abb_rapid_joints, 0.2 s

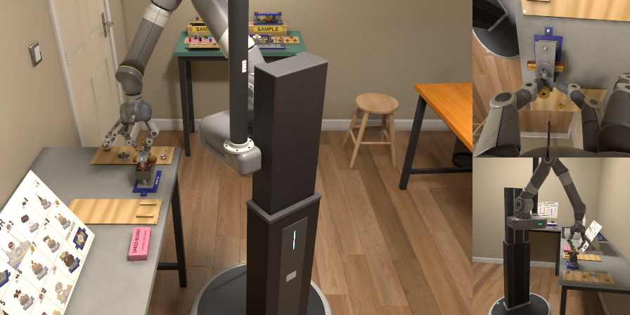R joints -25 30 14 123 -23 34 -13, 411 270 982, 0 0 -100, 59 81 0, 24, tips 0 -27 177, 30 123 159, 0 20 178, -30 124 157. Torso joints 879. Base. Camera -1010 835 1863, 69 -49 -54, -58 -82 -1
MoveAbsJ [-25.1,29.5,14.2,122.6,-22.8,34.4,-12.9], vmax, fine, tool0;
g_MoveTo 24.1;
Set_thumb [0.0,-27.4,176.9];
Set_index [30.3,122.8,158.7];
Set_middle [0.0,19.9,178.0];
Set_ring [-30.3,124.5,157.2];
Set_torso [878.7];
Set_base [0.0,0.0,0.0];

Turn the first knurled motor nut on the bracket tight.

MoveAbsJ [-23.3,27.1,14.4,127.3,-22.0,31.4,-13.2], vmax, fine, tool0;
g_MoveTo 16.0;
Set_thumb [0.0,-18.4,174.9];
Set_index [30.3,125.2,157.1];
Set_middle [0.0,20.4,178.1];
Set_ring [-30.3,124.8,157.4];
